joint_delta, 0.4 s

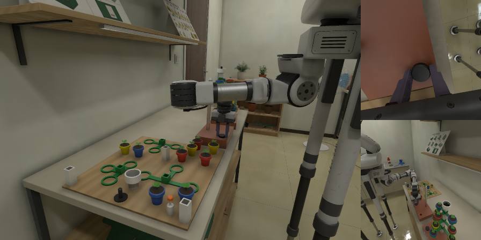R joints -31 88 99 136 98 85 -14, 500 -202 59, 0 -1 -100, -100 4 0, 33. Torso joints 636. Base. Camera 329 758 434, 37 -88 -30, -92 -39 1

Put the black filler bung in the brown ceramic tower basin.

R498489501500508507480493 T503 B500500500
